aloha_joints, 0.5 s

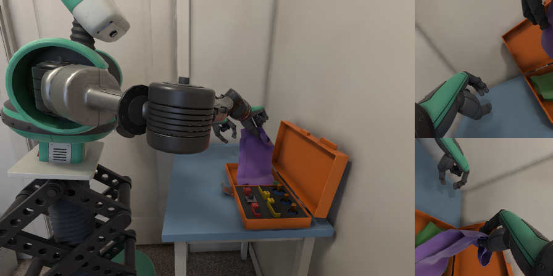R joints 96 53 -93 113 35 -36 25, 605 -83 943, 60 -3 -80, 50 80 34, 0, tips 14 36 126, 24 48 125, 7 49 126, -10 41 60, -21 40 54. L joints 27 32 -35 119 -11 -60 55, 582 121 864, 53 -7 -84, -85 -4 -53, 25, tips 15 -27 124, 24 -66 126, 7 -67 125, -10 -40 66, -21 -39 60. Torso joints 203. Base. Camera 196 -760 1175, 29 90 -31, 95 -30 3
[0.477, 0.562, -0.609, 2.072, -0.185, -1.042, 0.954, 0.26, 0.015, -0.027, 0.124, 0.024, -0.066, 0.126, 0.007, -0.067, 0.125, -0.010, -0.040, 0.066, -0.021, -0.039, 0.060, 1.669, 0.930, -1.618, 1.975, 0.608, -0.622, 0.442, 0.00, 0.014, 0.036, 0.126, 0.024, 0.048, 0.125, 0.007, 0.049, 0.126, -0.010, 0.041, 0.060, -0.021, 0.040, 0.054, 0.203, 0.000, 0.000, 0.000]

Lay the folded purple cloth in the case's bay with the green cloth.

[0.477, 0.562, -0.609, 2.072, -0.185, -1.042, 0.954, 0.26, 0.015, -0.026, 0.125, 0.024, -0.067, 0.126, 0.007, -0.067, 0.126, -0.010, -0.040, 0.066, -0.021, -0.039, 0.060, 1.625, 0.869, -1.604, 1.920, 0.572, -0.553, 0.447, 0.00, 0.015, 0.046, 0.123, 0.023, 0.044, 0.123, 0.006, 0.044, 0.124, -0.010, 0.041, 0.060, -0.021, 0.041, 0.053, 0.203, 0.000, 0.000, 0.000]
